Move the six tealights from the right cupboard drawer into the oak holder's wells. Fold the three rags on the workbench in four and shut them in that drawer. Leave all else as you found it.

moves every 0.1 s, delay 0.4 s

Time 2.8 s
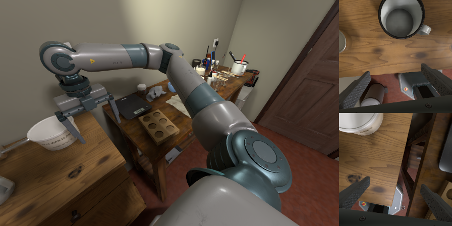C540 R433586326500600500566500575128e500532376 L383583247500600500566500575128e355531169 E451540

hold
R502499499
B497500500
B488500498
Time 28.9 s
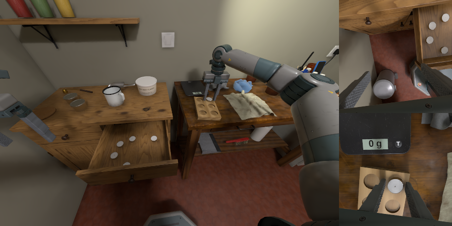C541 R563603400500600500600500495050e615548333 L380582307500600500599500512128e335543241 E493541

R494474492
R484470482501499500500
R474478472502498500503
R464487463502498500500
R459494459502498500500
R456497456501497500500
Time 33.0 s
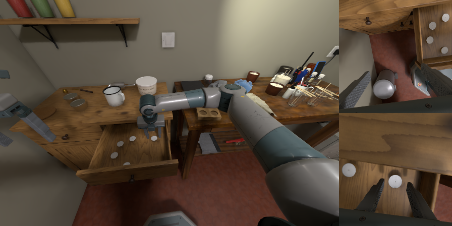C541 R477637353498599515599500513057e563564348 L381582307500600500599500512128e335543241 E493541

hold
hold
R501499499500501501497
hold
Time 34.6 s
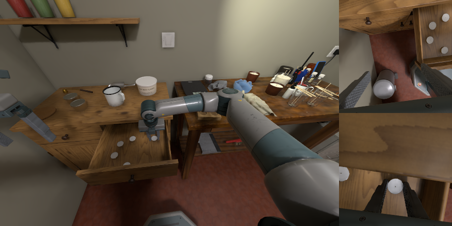C541 R477645355498599515599500512039e563569347 L381582307500600500599500512128e335543241 E493541

hold
R501499499
hold
hold
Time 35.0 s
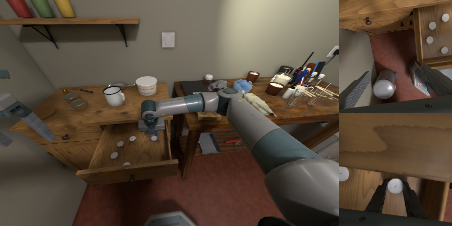C541 R477645355498599515599500512037e563569347 L381582307500600500599500512128e335543241 E493541

R501482497
R501464494
R501449492
R503446491
R504446492
R507448493
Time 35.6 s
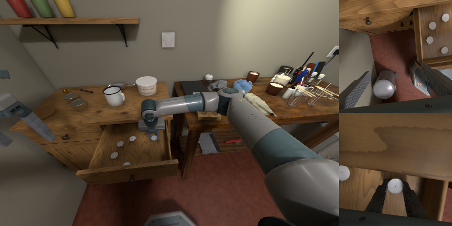C541 R477642354498599515599500512037e563568347 L381582307500600500599500512128e335543241 E493541

R513452496
R519456499500501500500
R525460502
R528462503
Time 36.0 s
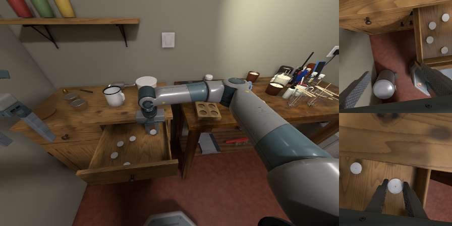C541 R478624352498599515599500512037e564558348 L381582307500600500599500512128e335543241 E493541

R531464506500501500500
R533466510
R537471518499502500500
R542476527
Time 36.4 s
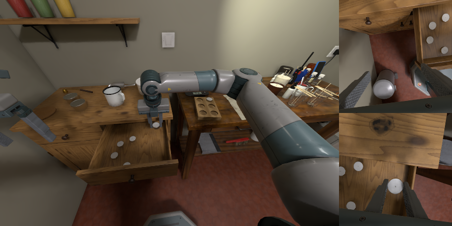C541 R484610352498599515599500511037e569549348 L381582307500600500599500512128e335543241 E493541

R546481534500502499500
R548484538500502499500
R549485540500502500500
R550486541500502500500
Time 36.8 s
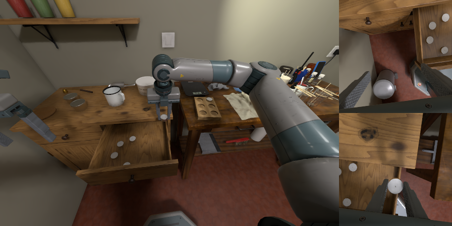C541 R495599356498599515599501510037e579542346 L381582307500600500599500512128e335543241 E493541

R550490542501503500500e532497488
R550495541
R550498541501502500500
R550501541500502500500
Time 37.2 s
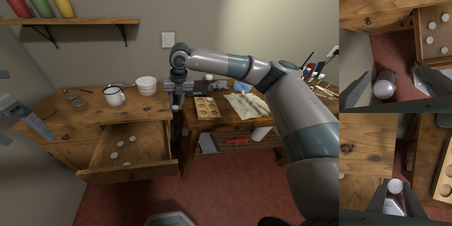C541 R510594369498599514600500508037e592541343 L381582307500600500599500512128e335543241 E493541

R548502540500502500500
R545503537501502499500
R539504530501502499500
R533506523
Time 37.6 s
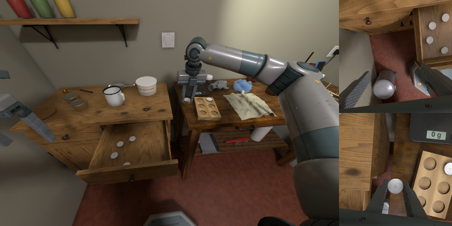C541 R527592384499599515600501506037e603541339 L380583307500600500599500512128e335543241 E493541

R527508517
R522509514
R515506508
R508503504
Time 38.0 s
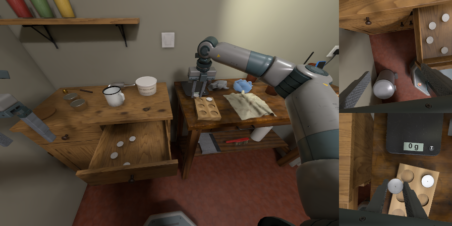C541 R541593396499599514600500503037e608542336 L380583307500600500599500512128e335543241 E493541

hold
hold
hold
hold
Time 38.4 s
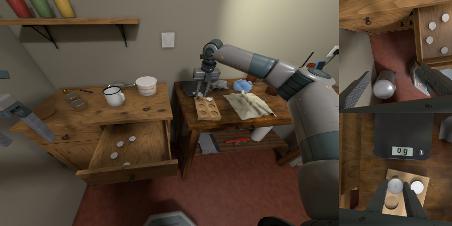C541 R548596400500599515600500503037e611544335 L380583307500600500599500512128e335543241 E493541

hold
R500499498
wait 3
R501503499
R501507499
R501511500
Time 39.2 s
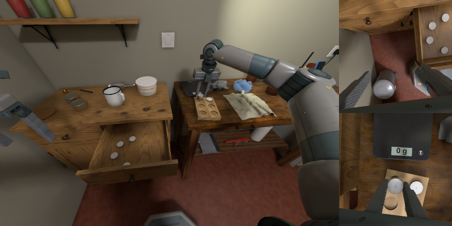C541 R548596400500599515600500503037e611544335 L380583307500600500599500512128e335543241 E493541

R501511500
R501510500
R501508499
R501507499
R501506499
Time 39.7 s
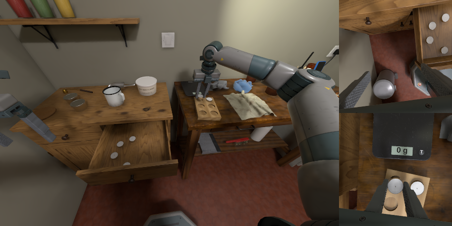C541 R548598400500599515600500503037e611545335 L380583307500600500599500512128e335543241 E493541

R501504499
hold
hold
R501500499500500501511
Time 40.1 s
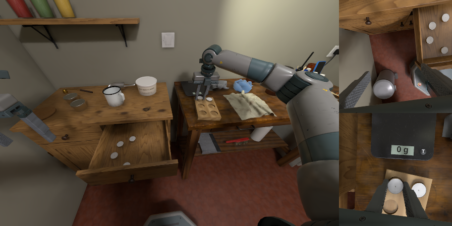C541 R548602401500599515600500503037e612547335 L380583307500600500599500512128e335543241 E493541

hold
hold
hold
hold
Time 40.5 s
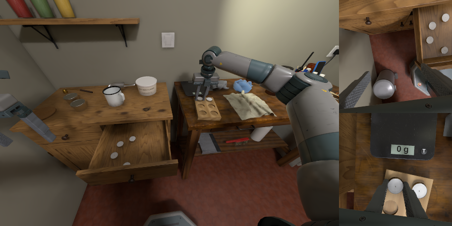C541 R548603401500599515600500503037e612548335 L380583307500600500599500512128e335543241 E493541

hold
R499487496
R495475490500500500503
R487470478501499500500
R480477466
R474487455501498500500
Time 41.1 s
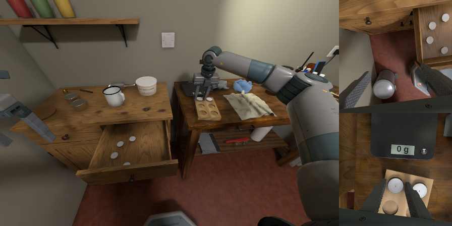C541 R548603401499599515600501503048e612548335 L380583307500600500599500512128e335543241 E493541

R470493449501498500505e499494500
R468497446e495494502
R466498445500498500500
R464499446500498500500
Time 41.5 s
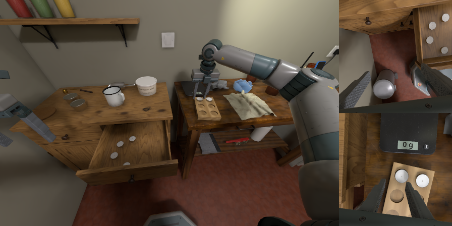C541 R543595393499599516600500504051e612544334 L380583307500600500599500512128e335543241 E493541

R462499450
R456501459500499500500
R450503468500499501503
R445505476500498501500
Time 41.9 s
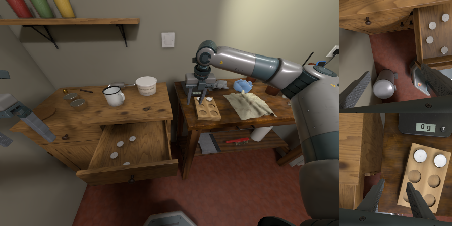C541 R532593375499599517600500506056e612542334 L380583307500600500599500512128e335543241 E493541

R442506481
R440506483501498500500e443497518
R439506484
R439506484
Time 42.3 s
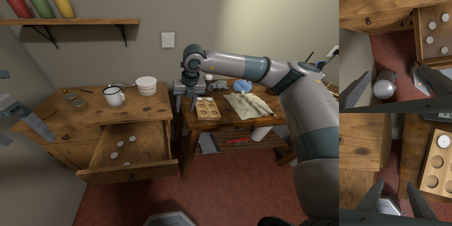C541 R517594362499598518600500507059e603540339 L380582307500600500599500512128e335543241 E493541

R440506485501499501500
R440506485501498501500
R440506485
R440506484501498501500
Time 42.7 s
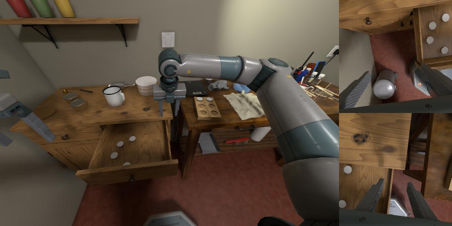C541 R497596357499598519600499509059e585539345 L380582307500600500599500512128e335543241 E493541

R440506484
R442509486502498501500
R446514488
R455525493
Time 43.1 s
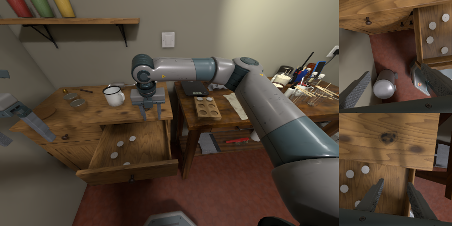C541 R476598352499598519599499511059e564540348 L381582307500600500599500512128e335542241 E493541

R463536497
R472546502
R478551505
R486552507
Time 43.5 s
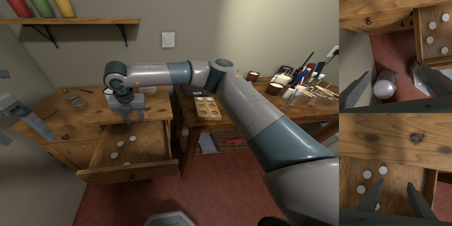C541 R457602348498598521599499512059e544541347 L381582307500600500599500512128e336542242 E493541

R491551508
R496549508
R498546508
R500531506
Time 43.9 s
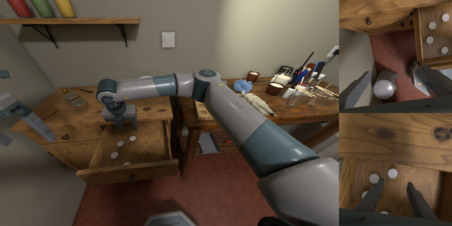C541 R447618348498598521599499512059e533549345 L381582307500600500599500512128e336542242 E493541

R501516503
hold
hold
hold
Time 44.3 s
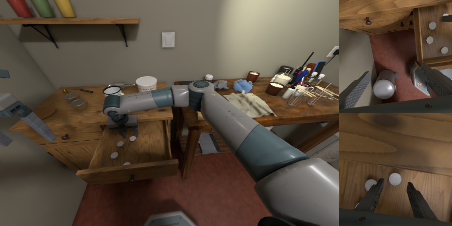C541 R445635351498598521599500513059e531559344 L381582307500600500599500512128e336542242 E493541

hold
R500506501500500500497
R500513503
R499519505
R499519505
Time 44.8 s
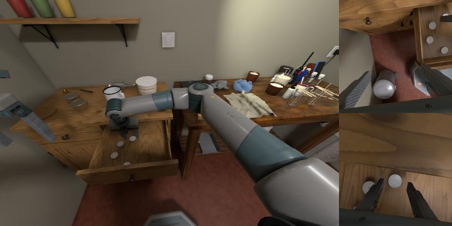C541 R445637352497598521599500513059e531562344 L381582307500600500599500512128e335542242 E493541

R500513503
R501506501
R501501500
R501500500500500500497
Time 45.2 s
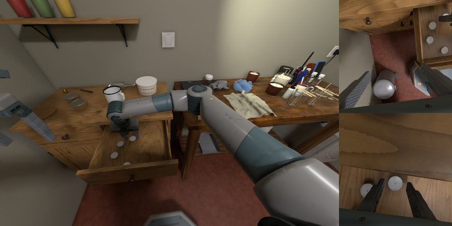C541 R444642353498598521599500513056e531564344 L381582307500600500599500512128e336542242 E493541

hold
R501499499500500500497
hold
R501498499500500500497
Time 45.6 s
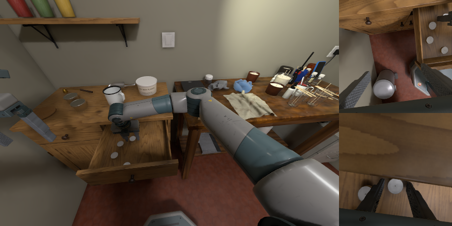C541 R444644354498598521599500513054e530566344 L381582307500600500599500512128e336542242 E493541

hold
R501499499500500500497
R501499499
R501499499500500501497
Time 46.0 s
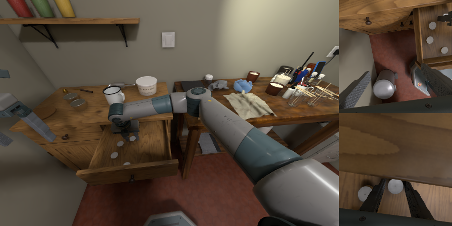C541 R444645354498598521599500513047e530566343 L381582307500600500599500512128e336542242 E493541

hold
R501499499500500500497
hold
R501499499500500500497
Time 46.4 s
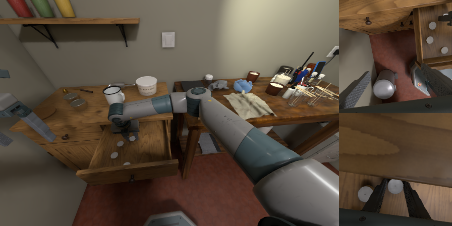C541 R444644354498598521599500513041e530566343 L381582307500600500599500512128e336542242 E493541

hold
hold
hold
R501482496
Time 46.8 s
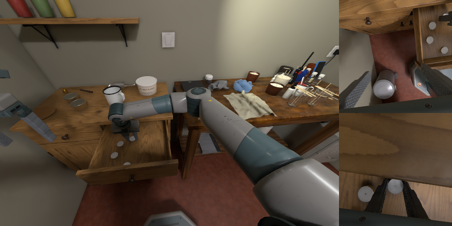C541 R444644354498598521599500513037e530566344 L381582307500600500599500512128e335542242 E493541

R502464492
R502449489
R503446488
R504447489
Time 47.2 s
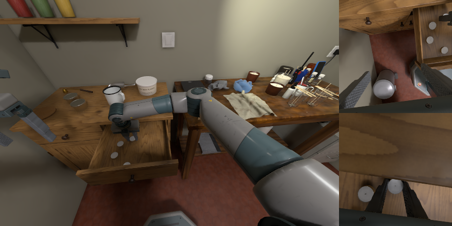C541 R444644354497598520599500513037e531566344 L381582307500600500599500512128e336542242 E493541

R507449491
R512452494500501500500
R519456497
R525458501
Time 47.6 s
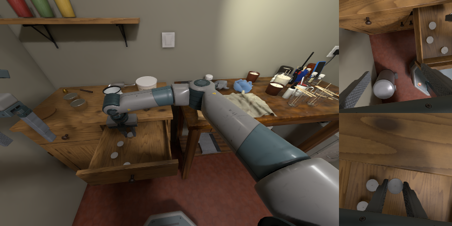C541 R445629351497598521599500513037e531558345 L381582307500600500599500512128e336542242 E493541

R529461503500501500500
R531463505
R535467506500502499500
R541473509
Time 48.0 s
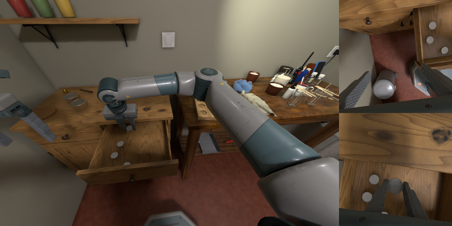C541 R449613349497598521599500512037e535548345 L381582307500600500599500512128e336542242 E493541

R547479511
R553485514500501500500
R556488515
R558489516500502500500
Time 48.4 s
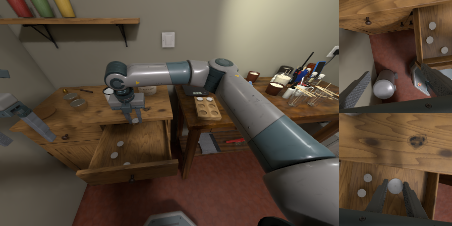C541 R459601351497598521599500511037e544540347 L381582307500600500599500512128e335542242 E493541

R558490516
R558490516
R558491516500501499500
R558491516500502500500
